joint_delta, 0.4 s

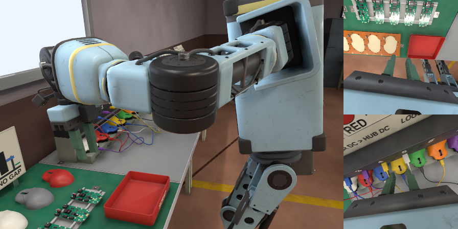R joints 59 17 -39 80 25 -92 41, 613 -191 179, 42 -6 -90, -15 -99 -1, 30. L joints 81 70 -69 99 87 -102 18, 405 443 247, -14 2 -99, -17 -99 0, 28. Torso joints 508. Base. Camera 80 890 526, 24 -91 -35, -97 -25 -1

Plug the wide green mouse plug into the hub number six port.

R410592572620463412657500 L501500500501500499501500 B500500500
